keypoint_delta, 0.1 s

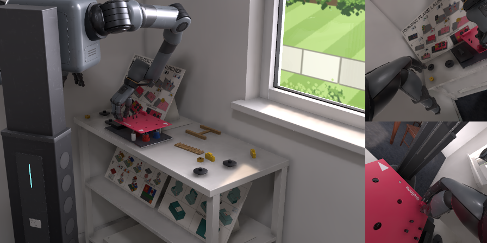R -257 760 2143, -4 99 15, -72 8 -69, 6, tips 17 35 124, 24 58 125, 6 56 124, -14 43 56. L -494 655 2254, 0 100 0, -63 0 -77, 96, tips 17 13 122, 29 -106 123, 6 -107 125, -18 -107 121. Base. Camera 849, 0 34 94, 100 0 0

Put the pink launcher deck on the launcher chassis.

R500503499496500496504499504t503534484i499483493m500485493r500500500 L500500500t500500500i500500500m500500500r500500500 B500500500
